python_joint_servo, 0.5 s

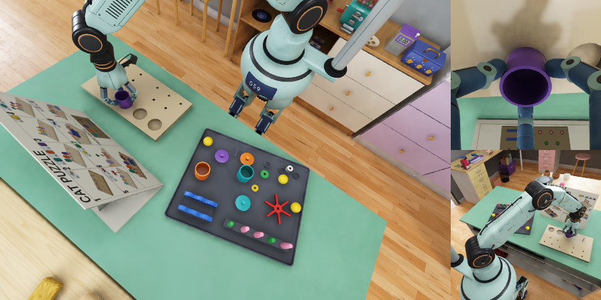R joints 35 50 76 5 48 -95, 474 -353 59, -1 -1 -100, 55 84 -1, 44, tips 0 -30 146, 26 15 146, -26 14 146. Torso joints 274. Base. Camera 697 154 688, -41 -13 -90, -57 81 14
arm.servo_j([0.610, 0.870, 1.326, 0.090, 0.842, -1.656])
arm.gripper.move(0.044)
arm.move_thumb(0.000, -0.030, 0.146)
arm.move_index(0.026, 0.015, 0.146)
arm.move_middle(-0.026, 0.014, 0.146)
torso.move(0.274)
base.move(0.000, 0.000, 0.000)

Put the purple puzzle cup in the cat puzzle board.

arm.servo_j([0.609, 0.889, 1.323, 0.091, 0.825, -1.657])
arm.gripper.move(0.029)
arm.move_thumb(0.000, -0.020, 0.143)
arm.move_index(0.009, 0.007, 0.139)
arm.move_middle(-0.009, 0.007, 0.140)
